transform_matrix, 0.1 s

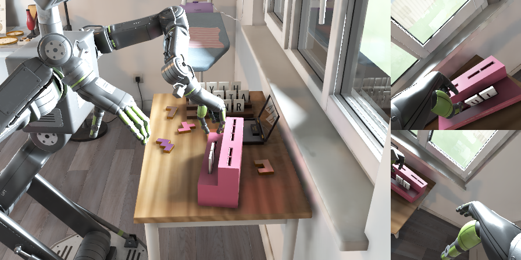R 317 -396 365, 0 0 -100, 100 0 0, 96, tips 15 -12 123, 21 106 124, 4 106 125, -13 107 122, -28 104 102. L 501 -31 182, 5 0 -100, -100 -3 -5, 10, tips 14 -29 124, 15 -64 126, 6 -44 74, -10 -40 65, -22 -39 59. Base. Camera 572 -1181 812, -10 87 -48, 99 10 -2
right matrix: 0.000 1.000 -0.002 0.317 1.000 0.000 0.002 -0.396 0.002 -0.002 -1.000 0.365; gripper: 0.096; thumb: 0.015 -0.012 0.123; index: 0.021 0.106 0.124; middle: 0.004 0.106 0.125; ring: -0.013 0.107 0.122; little: -0.028 0.104 0.102
left matrix: 0.025 -0.999 0.048 0.501 -1.000 -0.025 0.002 -0.031 -0.001 -0.048 -0.999 0.182; gripper: 0.010; thumb: 0.014 -0.029 0.124; index: 0.015 -0.064 0.126; middle: 0.006 -0.044 0.074; ring: -0.010 -0.040 0.065; little: -0.022 -0.039 0.059
base: 0.000 0.000 0.000

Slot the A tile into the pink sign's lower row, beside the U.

right matrix: 0.000 1.000 -0.003 0.317 1.000 0.000 0.001 -0.395 0.001 -0.003 -1.000 0.365
left matrix: 0.067 -0.997 0.047 0.513 -0.998 -0.067 0.006 0.025 -0.002 -0.048 -0.999 0.190; thumb: 0.014 -0.029 0.125; index: 0.015 -0.065 0.126; middle: 0.006 -0.044 0.073; little: -0.021 -0.039 0.059
